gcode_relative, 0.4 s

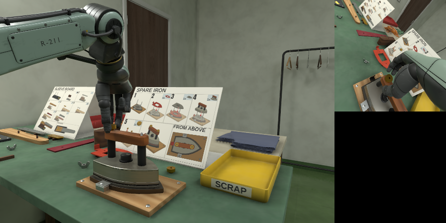R 617 -56 1005, -1 0 -100, 90 44 -1, 47, tips 19 21 148, 31 87 150, 8 88 149, -13 48 76. Base. Camera 165 -450 1108, 89 44 -12, 44 -90 0

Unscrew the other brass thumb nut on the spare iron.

G91 G1 X8.1 Y-1.5 Z1.7 A0.4 B-0.6 C-23.5 S44.5
M100 (thumb) 0.6 2.7 0.0
M100 (ring) 0.0 -0.1 1.0
